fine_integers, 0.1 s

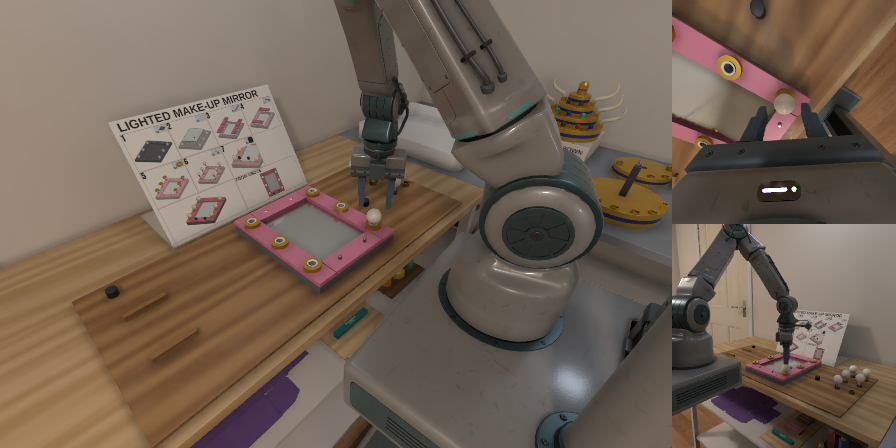R 382 -164 107, 1 0 -100, -85 -52 -1, 48. Base. Camera 19 410 534, 52 -62 -59, -77 -64 0
38198,-16351,10675,-27372,15314,-48,4834,0,0,0

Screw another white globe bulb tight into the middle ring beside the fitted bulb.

38988,-18743,12069,-29611,10471,-147,4834,1,-1,-1
